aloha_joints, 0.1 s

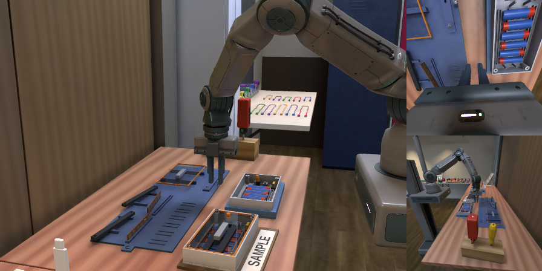R joints -28 54 -51 110 59 47 37, 534 -86 71, 0 -1 -100, -100 7 0, 16. Torso joints 591. Base. Camera 326 1020 470, 21 -95 -24, -98 -21 0
[-0.487, 0.951, -0.896, 1.919, 1.036, 0.821, 0.642, 0.14, 0.591, 0.000, 0.000, 0.000]

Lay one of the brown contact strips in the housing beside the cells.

[-0.550, 0.988, -0.887, 1.822, 1.014, 0.860, 0.786, 0.14, 0.591, 0.000, 0.000, 0.000]
